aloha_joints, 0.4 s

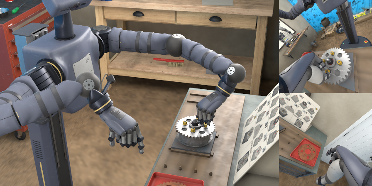R joints 120 81 -101 127 78 -77 48, 460 -323 1102, 0 0 -100, 100 0 0, 56, tips 15 -1 125, 15 95 126, 6 44 74, -10 40 65, -22 39 59. L joints 89 14 -94 44 128 -96 -104, 588 84 970, 0 -1 -100, 71 71 -1, 1, tips 16 -36 124, 16 -59 125, 7 -44 68, -10 -40 60, -21 -41 54. Torso joints 692. Base. Camera 939 -1208 1826, -38 79 -48, 91 42 -4
[1.549, 0.250, -1.634, 0.776, 2.240, -1.670, -1.820, 0.01, 0.016, -0.036, 0.124, 0.016, -0.059, 0.125, 0.007, -0.044, 0.068, -0.010, -0.040, 0.060, -0.021, -0.041, 0.054, 2.095, 1.405, -1.755, 2.212, 1.365, -1.338, 0.834, 0.58, 0.015, -0.001, 0.125, 0.015, 0.095, 0.126, 0.006, 0.044, 0.074, -0.010, 0.040, 0.065, -0.022, 0.039, 0.059, 0.692, 0.000, 0.000, 0.000]

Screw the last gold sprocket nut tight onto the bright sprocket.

[1.549, 0.001, -1.667, 0.411, 2.091, -1.994, -2.360, 0.00, 0.016, -0.049, 0.120, 0.018, -0.045, 0.121, 0.007, -0.044, 0.064, -0.010, -0.041, 0.058, -0.021, -0.042, 0.052, 2.095, 1.403, -1.755, 2.214, 1.364, -1.340, 0.837, 0.59, 0.015, -0.001, 0.125, 0.015, 0.096, 0.126, 0.006, 0.044, 0.073, -0.010, 0.040, 0.066, -0.021, 0.038, 0.059, 0.692, 0.000, 0.000, 0.000]
